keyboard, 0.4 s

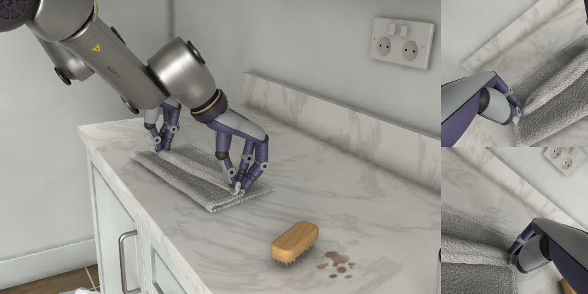R 37 358 791, -1 100 0, 93 1 36, 0, tips 16 40 137, 23 57 139, 6 55 139, -12 55 134. L -126 358 974, -2 100 -1, -80 -2 -60, 0, tips 17 -41 137, 23 -58 139, 6 -55 138, -12 -55 134. Camera 391, 0 35 94, 100 -1 0

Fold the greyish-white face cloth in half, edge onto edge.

R> d4 w3 l1 z29 thumb -2 -27 7 index 1 23 3 middle 0 17 1 ring -1 13 0 L> d3 w2 i1 l1 z30 thumb -2 28 7 index 2 -24 3 middle 0 -17 2 ring -2 -11 0
